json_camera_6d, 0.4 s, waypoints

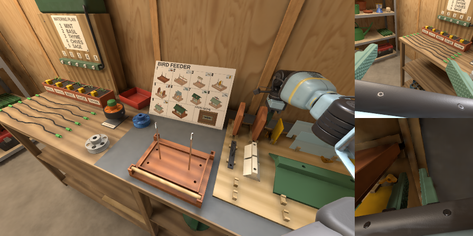R 432 17 672, -7 86 51, 39 -44 81, 19. L -584 154 30, -45 -47 75, 88 -14 45, 110. Base. Head -16 38. Camera 482, 0 -79 -62
{"right": {"position": [0.432, 0.017, 0.672], "rotation": [-0.918, -0.252, 0.307, 0.392, -0.443, 0.807], "gripper": 0.019}, "left": {"position": [-0.584, 0.154, 0.030], "rotation": [0.105, -0.869, -0.483, 0.884, -0.140, 0.445], "gripper": 0.110}, "base": [0.000, 0.000, 0.000], "head": [-0.286, 0.664]}

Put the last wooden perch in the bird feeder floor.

{"right": {"position": [0.431, 0.044, 0.690], "rotation": [-0.918, -0.250, 0.309, 0.392, -0.437, 0.810], "gripper": 0.019}, "left": {"position": [-0.584, 0.154, 0.030], "rotation": [0.106, -0.869, -0.483, 0.884, -0.140, 0.445], "gripper": 0.110}, "base": [0.000, 0.000, 0.000], "head": [-0.285, 0.664]}
